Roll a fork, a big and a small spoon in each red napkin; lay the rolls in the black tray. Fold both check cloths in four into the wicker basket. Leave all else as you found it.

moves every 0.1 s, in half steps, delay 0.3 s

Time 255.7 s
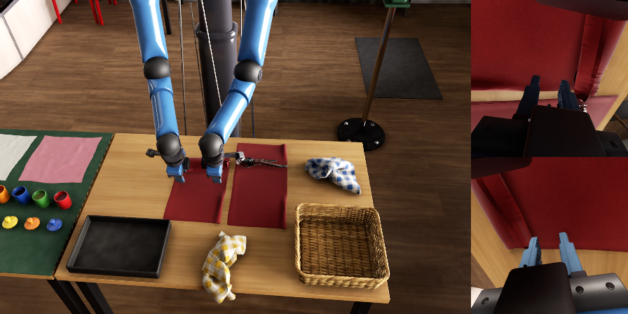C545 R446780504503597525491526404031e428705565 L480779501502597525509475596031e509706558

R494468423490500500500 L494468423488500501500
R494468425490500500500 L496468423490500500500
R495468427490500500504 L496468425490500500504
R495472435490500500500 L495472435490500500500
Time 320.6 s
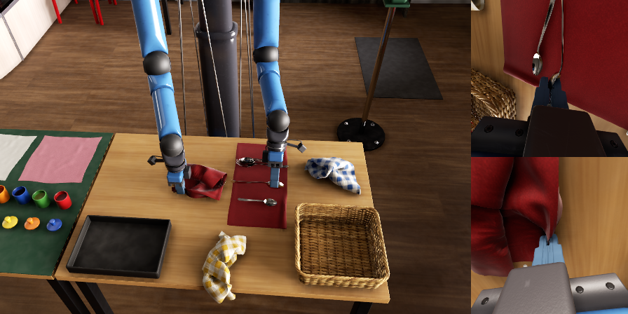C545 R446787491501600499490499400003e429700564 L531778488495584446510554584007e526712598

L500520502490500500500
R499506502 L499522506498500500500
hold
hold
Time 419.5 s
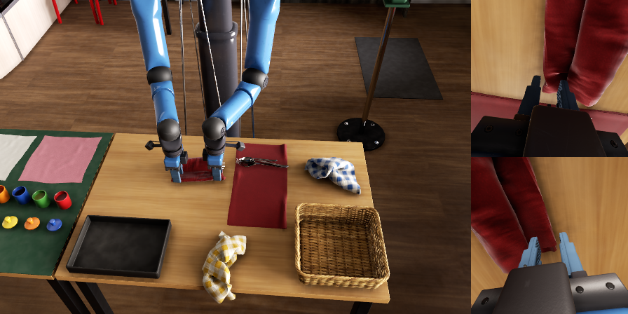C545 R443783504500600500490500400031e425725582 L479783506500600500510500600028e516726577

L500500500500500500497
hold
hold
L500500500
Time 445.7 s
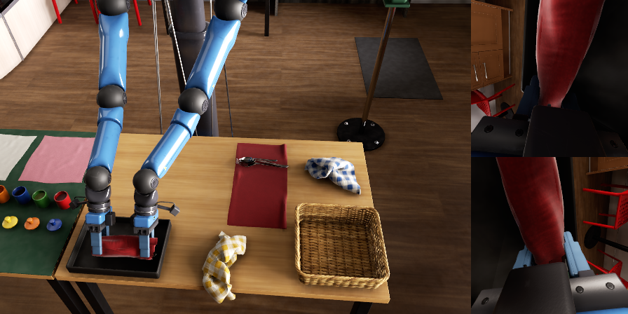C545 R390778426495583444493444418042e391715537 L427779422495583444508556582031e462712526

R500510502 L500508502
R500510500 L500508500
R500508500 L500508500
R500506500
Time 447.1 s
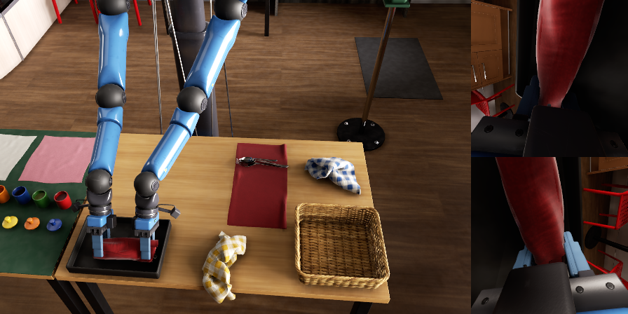C545 R390782426495583444493444418042e391713536 L427782423495583444508556582031e462710525

hold
R500498500500500500510 L499496496500500500510
R499496496500500500518 L499496494500500500518
R498492492 L499494494
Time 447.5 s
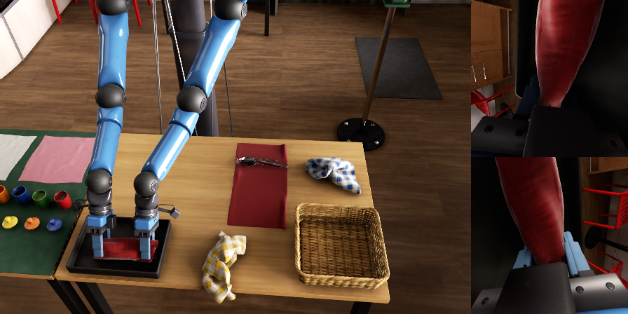C545 R390782426495583444493444418042e391713536 L427782423495583444508556582031e462709525

R500490490 L501492494
hold
R500498502 L500496500
R501490506 L499492504
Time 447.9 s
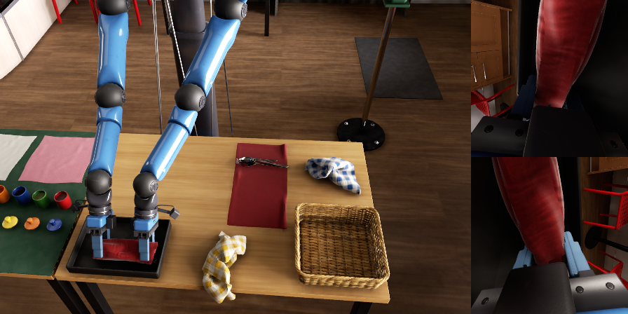C545 R390782425495583444493444418047e391711535 L426782421495583444508556582047e461705523

R501482512 L499482513
R501476522 L501476522
R502472524 L502472524
R501470522 L503470522
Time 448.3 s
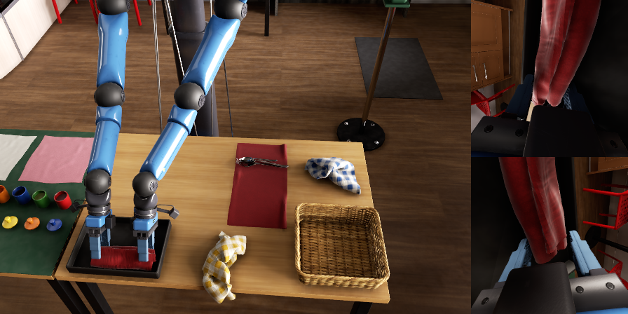C545 R390779425495583444493444418060e391714537 L426780421495583444508556582049e462711525

R500470518 L502470518
R500482510 L500482510
R500494502 L500494502
hold
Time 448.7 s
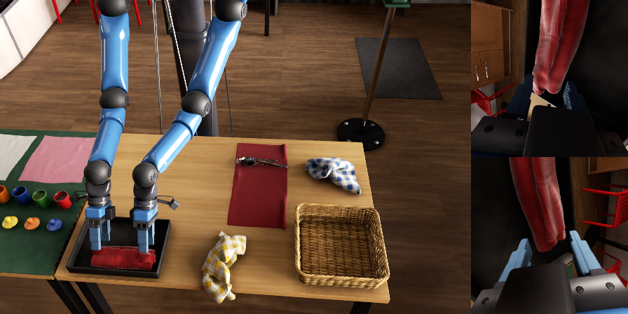C545 R390773430495582444493443418060e391723543 L427773427495583444508556582049e464721532

hold
hold
hold
hold
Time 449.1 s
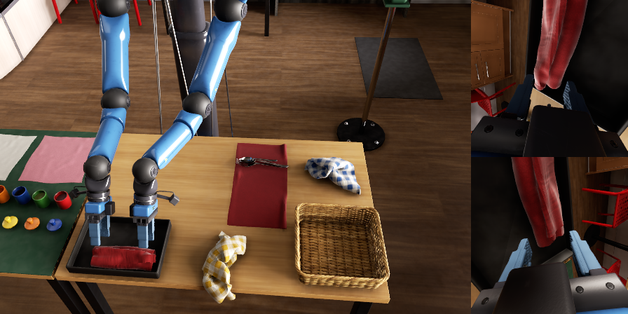C545 R390772431495583444493444418060e391723544 L427772427495583444508556582049e464721532

R498498500
hold
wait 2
R500496500 L500496500
R500486500e500486500 L500486500e500488500
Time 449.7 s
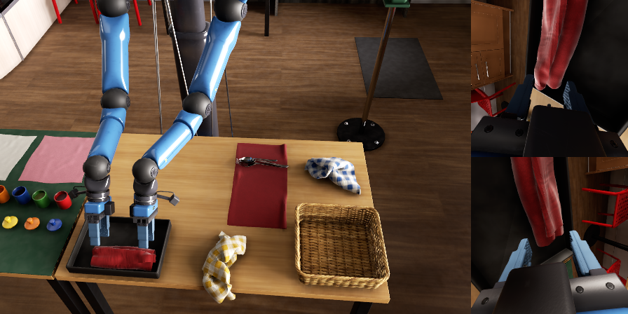C545 R390772431495583444493444418060e391723544 L427772427495583444508556582049e464721532

R500472500e500470500 L500472502e500472500
R500458502e500460500 L500458502e500460500
R500450502e500458500 L500450502e500458500
R500448502e500458498 L500448502e500460500
R500454500e500458500 L500454502e500460500
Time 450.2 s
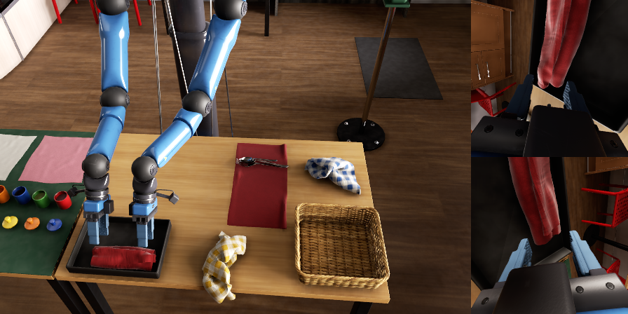C545 R390768430495583444493444418060e390720543 L427769427495583444508556582049e464718532

R500458500e500458500 L500458500e500458500
R500460500e500458500 L500460500e500458500
R500458500e500458500 L500458500e500458500
R500458502e500460500 L500458500e500460500
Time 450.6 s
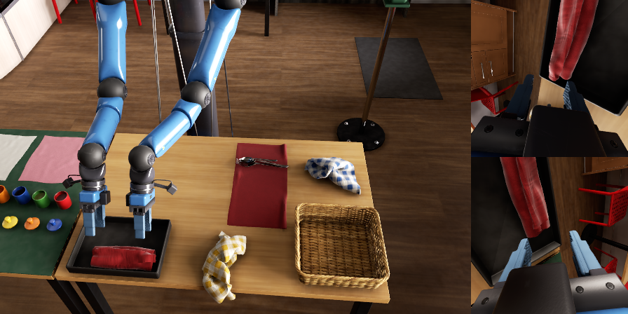C545 R390756431495583444493444418060e390709543 L427757427495583444508556582049e464707532

R500460502e500460500 L500460500e500460500
R500460502e500460500 L500460500e500460500
R500464500e500460500 L500464500e500460500
R500474500e500460500 L500474500e500462500
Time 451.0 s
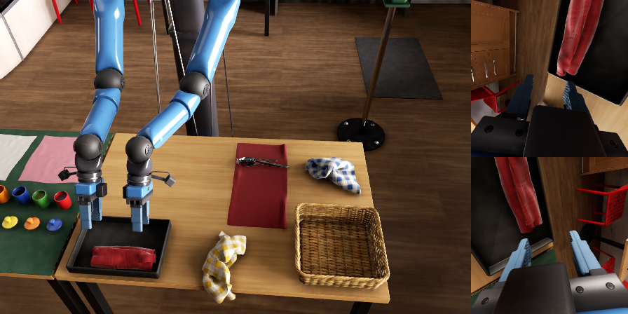C545 R390747431495583444493444418060e391699544 L427747427495583444508556582049e464698532

L500488502
hold
hold
hold
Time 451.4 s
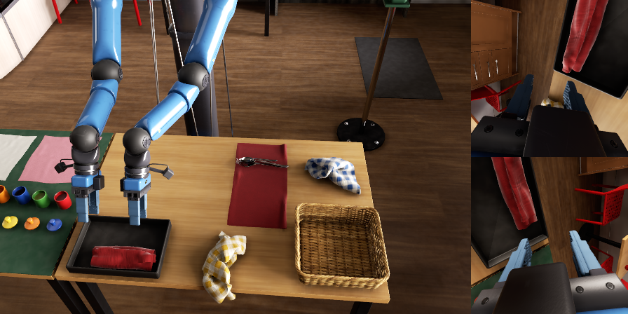C545 R390741431495583444493444418060e391693544 L427741427495583444508556582049e464691532

hold
R503502520502500500500 L503502520502500500500
R508506543506500499497 L506508542506500499500
R512514567510500500500 L510516566508502500500
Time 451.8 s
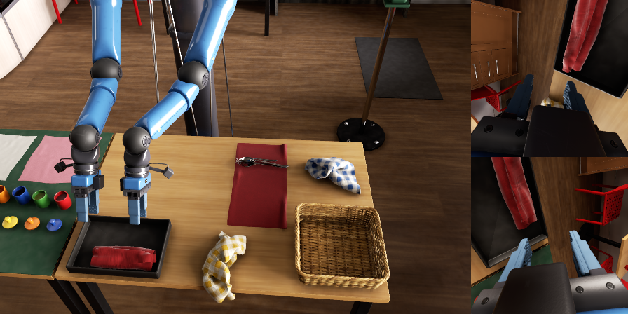C545 R390741431495583444493444418060e391692544 L427741427495583444508556582049e464691532

R516518585512502499500 L514516583510502500497
R518520590512502499500 L516520591512500499500
R518520590512502499500 L513520589514500499500
R518522590514502499493 L513522589514502499500
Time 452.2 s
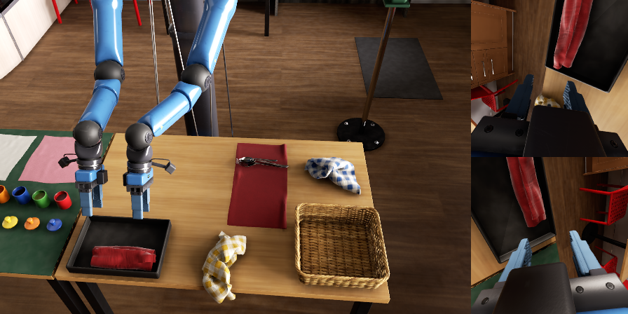C545 R392743441495586448492448415060e391702553 L429744438495585448509552585049e468701542

R516522591514500499493 L515522587514502497500
R516522591512500499500 L515522589512500497500
R518522590512502499500 L513520589512500499497
R518522590514502499500 L513520589514502499500
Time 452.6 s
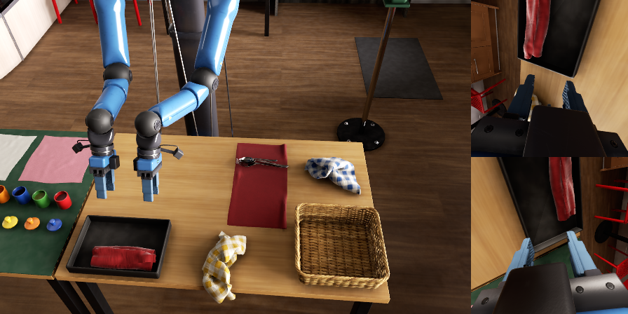C545 R396747459495589455490455411053e392710563 L432747455495589455510545589046e471709551

R518520590514502499496 L515520589514502499500
R518520590514502499500 L515522589514500499500
R518522590514502499500 L513522589512500499497
R518522590514500499500 L513520589512502499500
